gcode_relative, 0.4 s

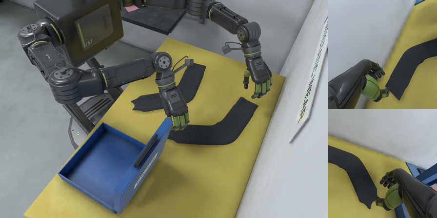R 580 -46 93, 3 -2 -100, 94 -34 4, 39, tips 15 20 124, 21 74 125, 4 74 125, -12 74 122, -27 76 109. L 700 244 96, 5 -2 -100, -92 39 -5, 39, tips 15 -20 124, 21 -74 125, 4 -73 125, -12 -74 122, -27 -76 109. Base. Camera 921 -498 906, -40 44 -80, 74 67 0

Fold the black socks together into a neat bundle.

T1 G91 G1 X0.2 Y-0.2 Z-61.2 A-0.1 B-0.2 C-0.2 S38.9
T2 G91 G1 X1.4 Y0.0 Z-61.0 A0.0 B0.0 C0.0 S39.0
